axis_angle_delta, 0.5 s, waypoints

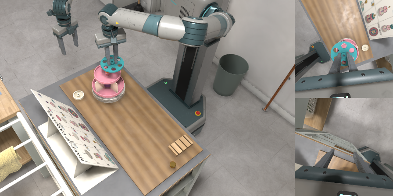R 686 -248 142, 0 0 -100, -96 -27 0, 79. L 616 69 259, -1 0 -100, 97 -26 0, 23. Base. Camera 1101 864 1175, -42 -45 -79, -78 62 6

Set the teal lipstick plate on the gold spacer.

right position: 0.0 -0.1 0.0; rotation: 0.98 0.20 -0.03 0.1
left position: 0.9 -3.8 -1.2; rotation: 0.06 -0.95 0.31 0.6; gripper: 0.0
base: 0.0 0.0 0.0
